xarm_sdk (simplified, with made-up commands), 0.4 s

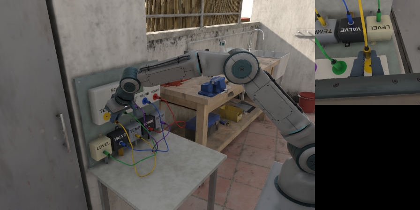R 728 250 248, 55 -6 -83, 8 100 -1, 12. Base. Camera 97 787 637, 56 -74 -38, -80 -59 -3
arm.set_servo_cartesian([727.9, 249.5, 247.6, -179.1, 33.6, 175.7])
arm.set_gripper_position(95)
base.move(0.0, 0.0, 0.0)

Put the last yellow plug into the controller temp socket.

arm.set_servo_cartesian([737.3, 252.4, 255.9, -179.0, 33.6, 175.7])
arm.set_gripper_position(4)
base.move(-0.1, 0.0, 0.0)
